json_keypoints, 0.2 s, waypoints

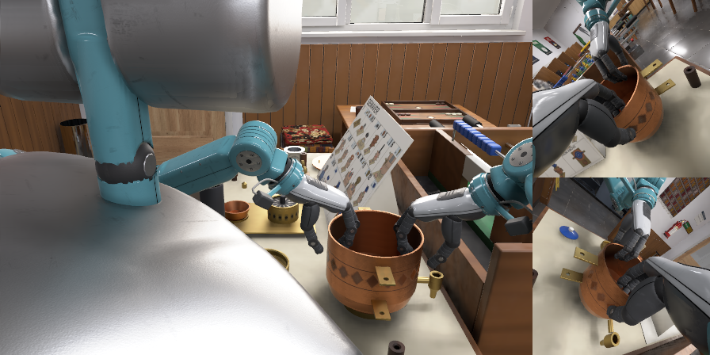R 615 -10 136, -3 14 -99, -18 97 14, 26, tips 15 26 124, 24 67 125, 6 67 125. L 539 117 134, 11 -8 -99, -77 63 -13, 27, tips 15 -26 124, 24 -68 125, 6 -68 125. Base. Camera 29 -243 529, 64 65 -40, 71 -70 -1
{"right": {"points": [618.5, -26.5, 254.4, 619.3, -32.3, 132.3, 610.9, 12.7, 138.8], "thumb": [14.9, 26.0, 123.9], "index": [23.6, 67.4, 125.3], "middle": [6.0, 67.2, 124.9]}, "left": {"points": [526.4, 127.3, 253.3, 521.3, 132.0, 131.3, 557.0, 102.8, 137.5], "thumb": [15.2, -26.1, 124.1], "index": [23.5, -67.6, 125.2], "middle": [5.9, -67.6, 125.1]}, "base": [0.0, 0.0, 0.000]}

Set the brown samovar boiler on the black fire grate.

{"right": {"points": [618.5, -26.5, 254.5, 618.8, -29.3, 132.8, 611.5, 9.5, 138.5], "thumb": [14.8, 28.3, 123.9], "index": [23.6, 62.5, 125.3], "middle": [6.0, 63.3, 124.9]}, "left": {"points": [526.4, 127.3, 253.5, 524.0, 129.9, 131.9, 554.5, 104.9, 137.2], "thumb": [15.2, -29.5, 124.1], "index": [23.5, -63.7, 125.2], "middle": [5.9, -62.8, 125.1]}}
